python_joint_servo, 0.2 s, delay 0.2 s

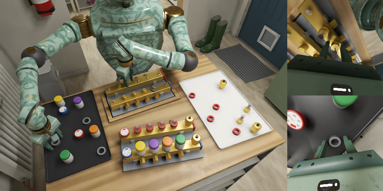R joints 111 38 -106 56 -111 102 -76, 649 -360 17, -1 0 -100, 87 -49 0, 52. L joints 96 6 -72 109 142 -140 -146, 392 -24 73, 0 0 -100, -85 53 0, 35. Torso joints 217. Base. Camera 1056 15 767, -63 3 -78, 10 99 -4
right.servo_j([1.940, 0.668, -1.846, 0.980, -1.930, 1.776, -1.320])
right.gripper.move(0.052)
left.servo_j([1.671, 0.111, -1.253, 1.909, 2.481, -2.445, -2.555])
left.gripper.move(0.035)
torso.move(0.217)
base.move(0.000, 0.000, 0.000)

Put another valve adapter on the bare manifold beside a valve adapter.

right.servo_j([1.942, 0.668, -1.847, 0.981, -1.930, 1.778, -1.321])
right.gripper.move(0.012)
